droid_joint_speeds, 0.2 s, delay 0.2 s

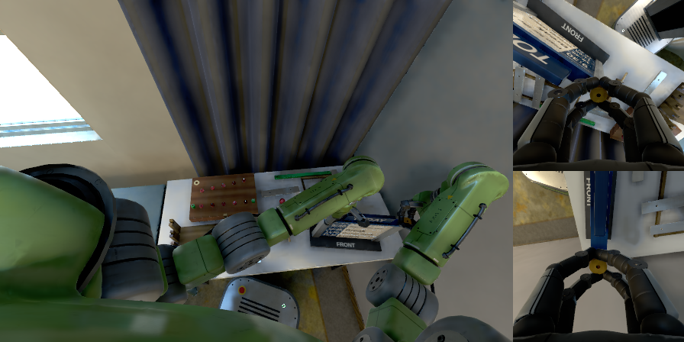R joints 25 -6 55 66 115 154 73, 468 -377 231, 0 0 -100, 96 29 0, 0, tips 19 -9 147, 18 1 143, -18 9 148, -18 0 144. L joints -45 -4 76 32 47 -129 50, 409 -133 233, 0 0 -100, -75 67 0, 0, tips 19 8 147, 18 -6 146, -18 -8 147, -18 6 146. Torso joints 832. Base. Camera 100 19 885, 52 17 -84, 31 -95 0

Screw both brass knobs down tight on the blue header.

[0.00, 0.00, 0.00, 0.00, 0.00, 0.00, 0.00, 0.85, 0.000, 0.000, 0.000, 0.000, 0.011, 0.003, 0.000, 0.000, 0.000, 0.000, -0.015, 0.002, 0.00, 0.00, 0.00, 0.00, 0.00, 0.00, 0.00, 1.00, 0.000, 0.000, 0.000, 0.000, 0.000, 0.000, 0.000, 0.000, 0.000, 0.000, 0.000, 0.000, 0.000, 0.000, 0.000, 0.00]
